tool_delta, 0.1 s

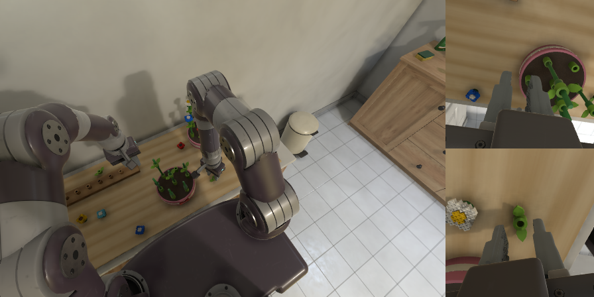R -41 828 370, 0 100 0, 81 0 -59, 32. L -331 656 339, -2 100 4, 86 -1 51, 21. Base. Camera 882, 0 85 52, 100 0 0

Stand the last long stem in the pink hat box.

R500500500 L546476513501498500504 B500500500
